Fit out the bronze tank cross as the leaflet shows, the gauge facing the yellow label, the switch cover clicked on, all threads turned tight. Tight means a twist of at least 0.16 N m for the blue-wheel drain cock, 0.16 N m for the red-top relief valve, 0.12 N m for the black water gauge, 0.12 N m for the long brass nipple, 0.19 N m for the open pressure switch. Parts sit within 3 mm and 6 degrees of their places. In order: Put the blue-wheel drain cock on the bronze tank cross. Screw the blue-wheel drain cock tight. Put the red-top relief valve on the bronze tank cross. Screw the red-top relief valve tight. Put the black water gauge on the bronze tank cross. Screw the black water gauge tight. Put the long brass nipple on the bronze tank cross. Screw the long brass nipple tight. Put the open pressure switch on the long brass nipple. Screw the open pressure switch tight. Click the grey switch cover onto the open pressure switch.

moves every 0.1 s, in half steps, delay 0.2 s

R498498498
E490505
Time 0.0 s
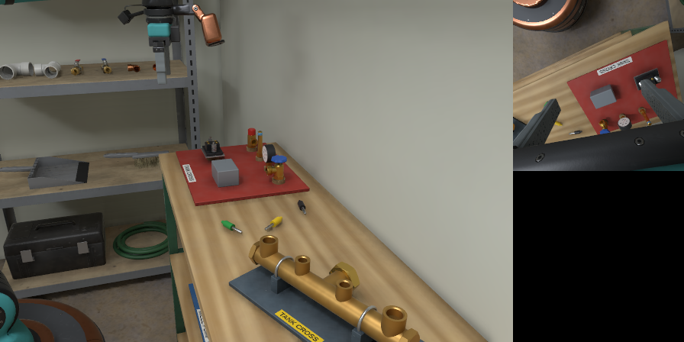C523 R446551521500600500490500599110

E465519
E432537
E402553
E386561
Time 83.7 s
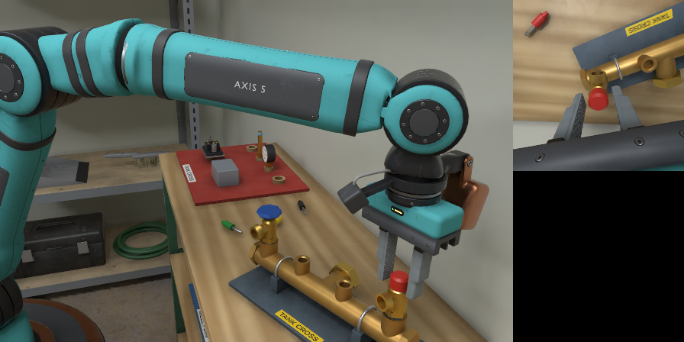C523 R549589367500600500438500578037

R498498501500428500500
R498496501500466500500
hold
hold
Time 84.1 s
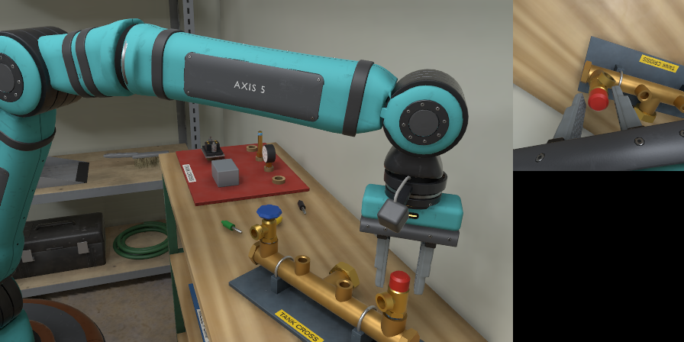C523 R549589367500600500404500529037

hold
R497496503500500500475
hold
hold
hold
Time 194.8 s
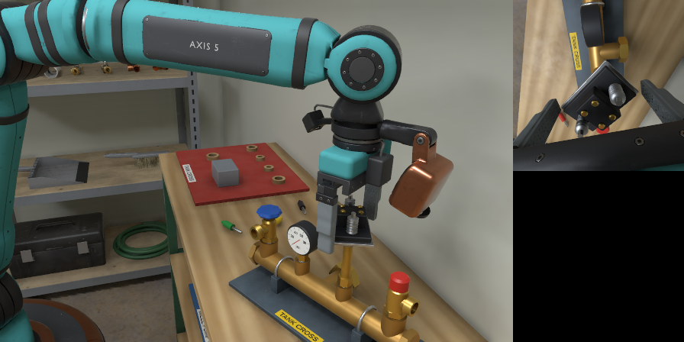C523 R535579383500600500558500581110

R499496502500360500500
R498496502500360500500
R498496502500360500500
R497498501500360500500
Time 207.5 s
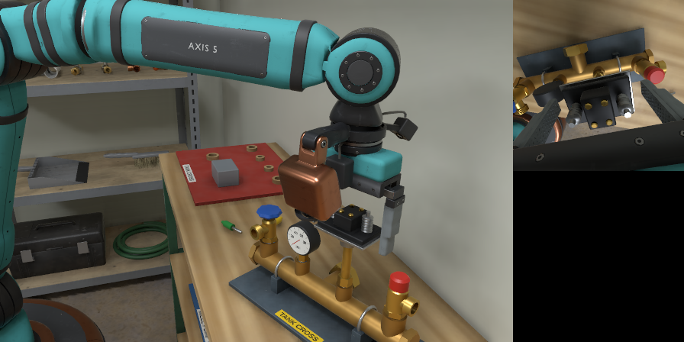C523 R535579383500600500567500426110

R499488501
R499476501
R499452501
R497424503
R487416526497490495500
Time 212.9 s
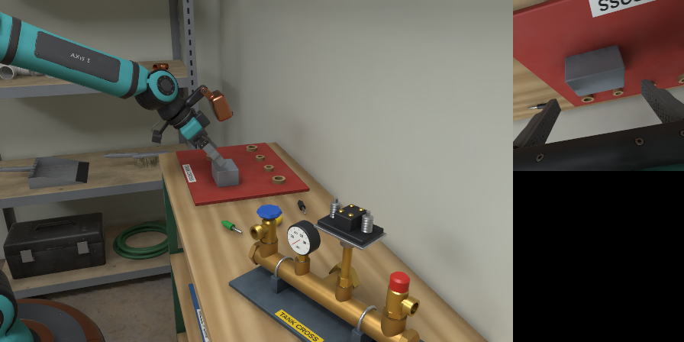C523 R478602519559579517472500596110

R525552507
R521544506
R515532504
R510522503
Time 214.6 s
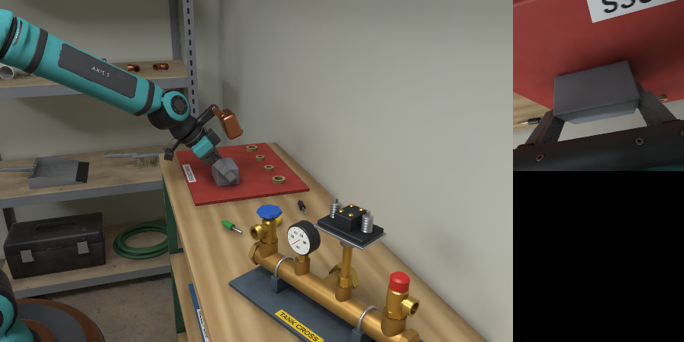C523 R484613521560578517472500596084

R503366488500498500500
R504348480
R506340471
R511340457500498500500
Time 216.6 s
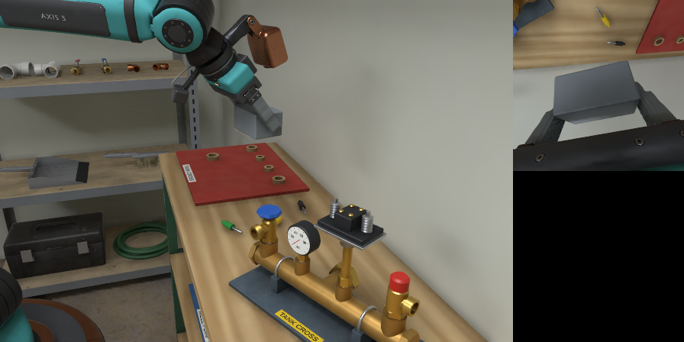C523 R506556444552579531449500586084

R541500342500486500500
R542500343500486500500
R543500345500486500500
R543500343500486500500
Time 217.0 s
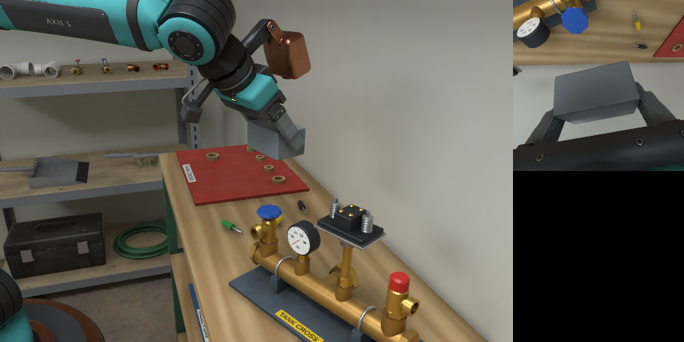C523 R514556415549579536441500581084

R542500346500488500500
R539500355501490498500
R535502373500492497500
R527502397498494499500
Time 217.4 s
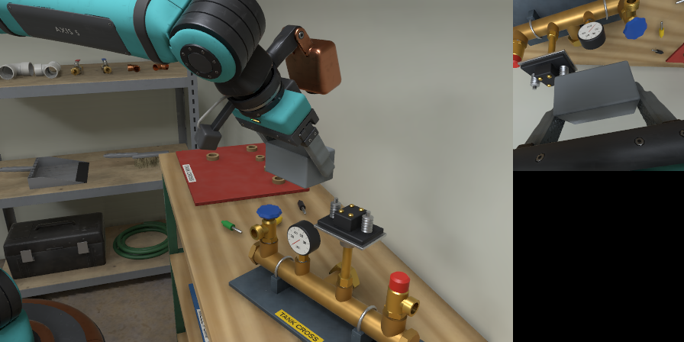C523 R521557393547579540436500577084

R520502425498496499500
R511502451
R506502476
R501500490500500500500
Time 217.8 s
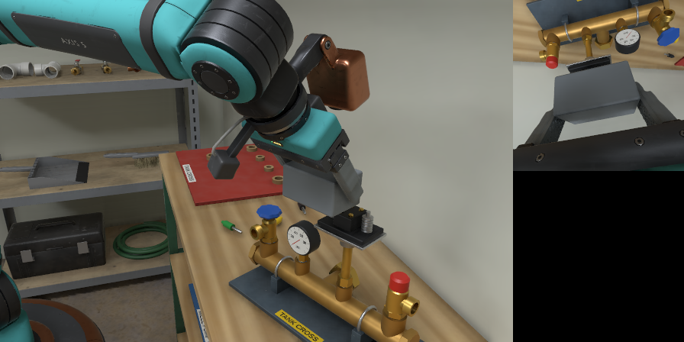C523 R525557376546579541433500574084

hold
hold
hold
hold
hold
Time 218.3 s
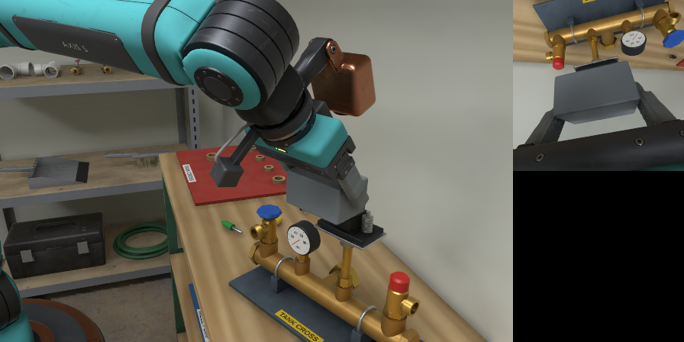C523 R526558374546579541433500574084

hold
R497496506
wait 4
R500492503
R503488506
R512486514
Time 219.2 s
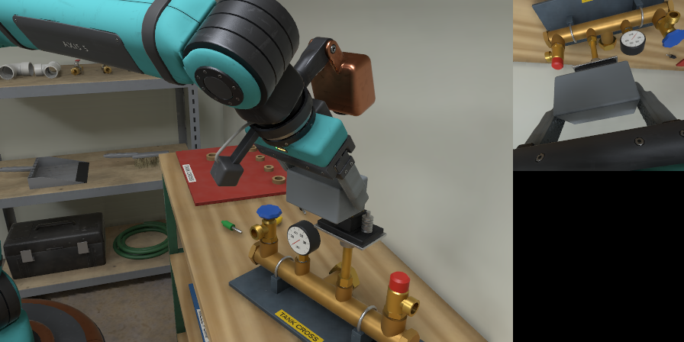C523 R526558375546579541433500574084

R520490523
R531496534
R539502541
R545512543
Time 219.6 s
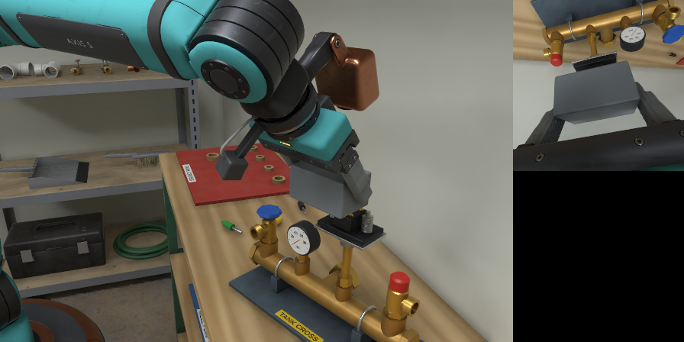C523 R528557377546579541433500574084

R542522540
R530538532501500499500
R517548520
R506552511
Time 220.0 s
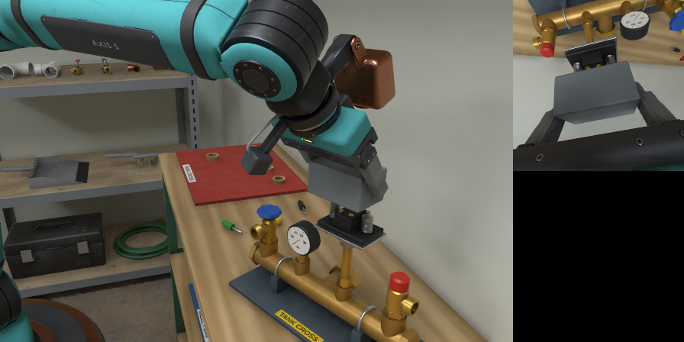C523 R534559382545579541433500574084

R502548504
R500536503
R499522501
R496514502
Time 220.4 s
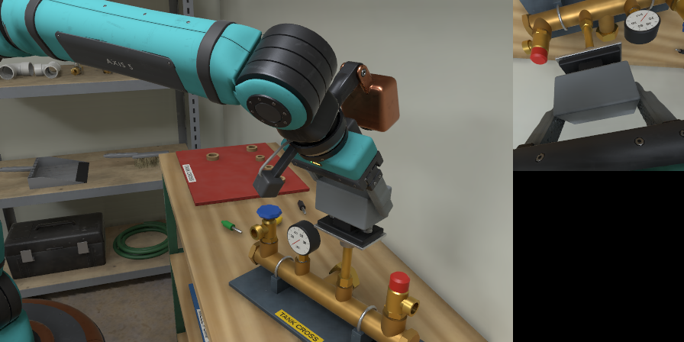C523 R537567385546578542433500574084

R496510502
R497512503
R499512501
R499512501
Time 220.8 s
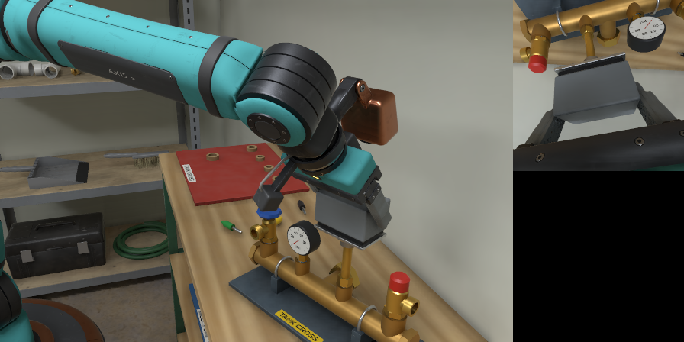C523 R537571385546578542433500574084

R497512503
R499516501
R499518501
hold
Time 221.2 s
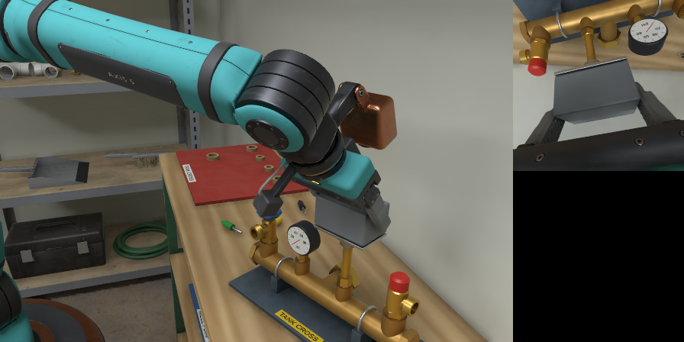C523 R537572385546578542433500574084

hold
R497510503
R497504503
R497498503
R497494503
hold
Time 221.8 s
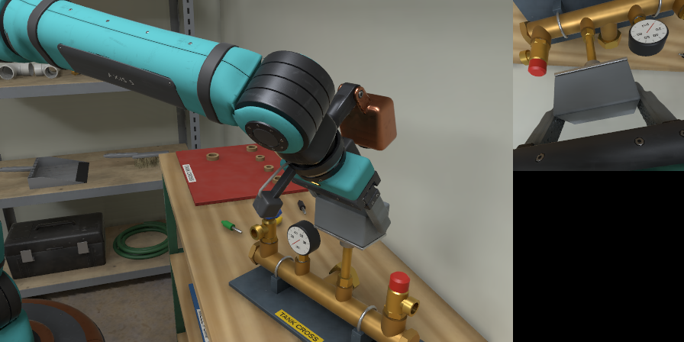C523 R537572385546578542433500574084

hold
hold
R497494503500500500527
hold
hold
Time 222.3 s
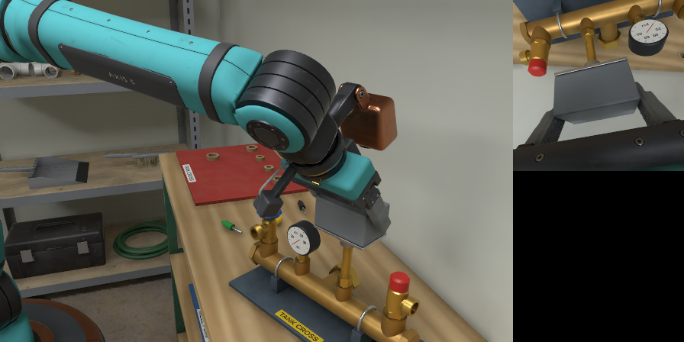C523 R537572385546578542433500574084

hold
R496494499
R493486496
R485470489
R476452481
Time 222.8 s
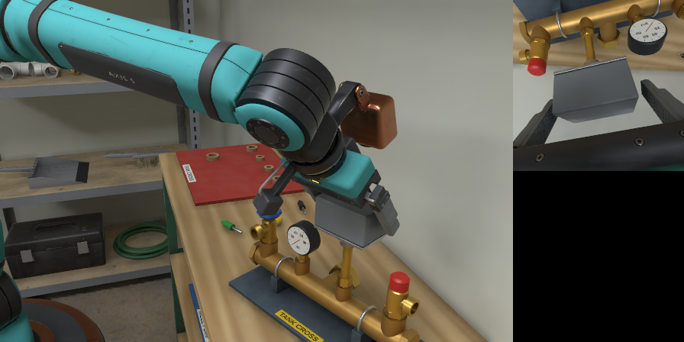C523 R537572385546578542433500574110

R466432475
R459416465
R454412464
R459416465
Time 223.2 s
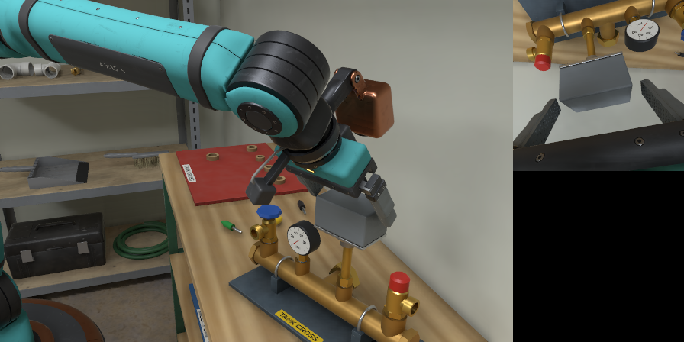C523 R534566382546578542433500574110

R465430471
R475446480
R481464488
hold
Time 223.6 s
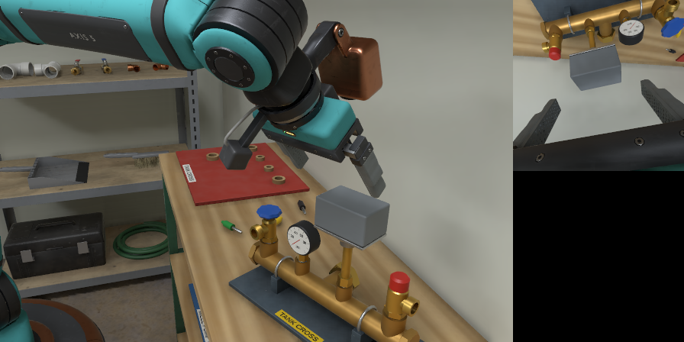C523 R527552376546578542433500574110

hold
hold
R497496500
hold
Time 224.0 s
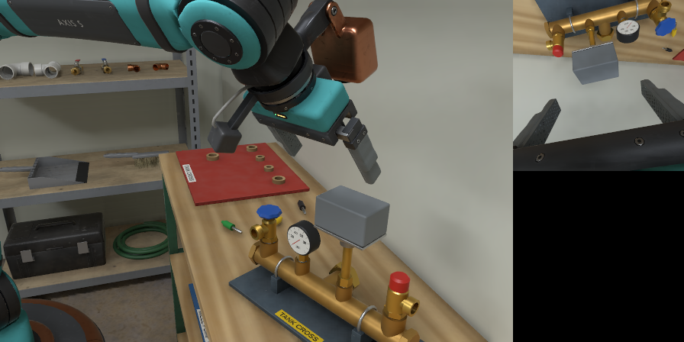C523 R526549374546578542433500574110

hold
hold
hold
hold
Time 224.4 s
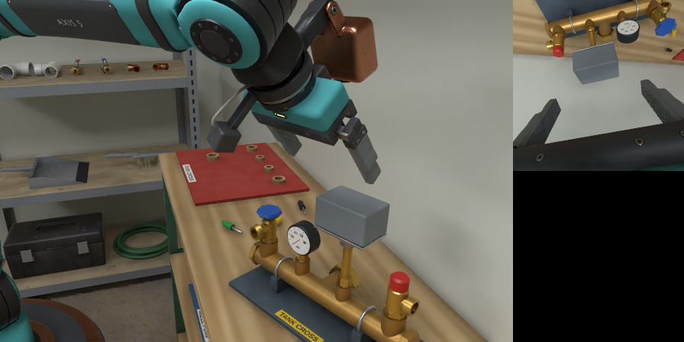C523 R525548374546578542433500574110

hold
hold
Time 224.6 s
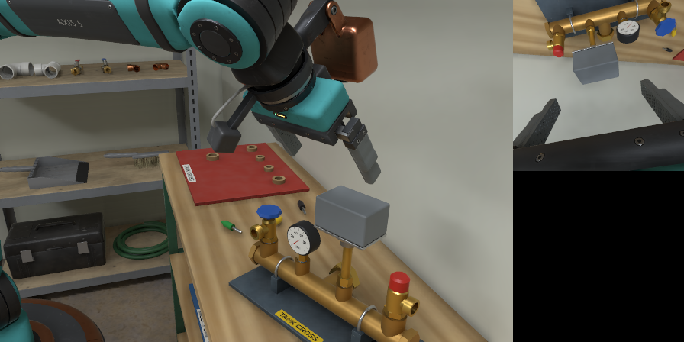C523 R525548374546578542433500574110

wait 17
R497496503
done
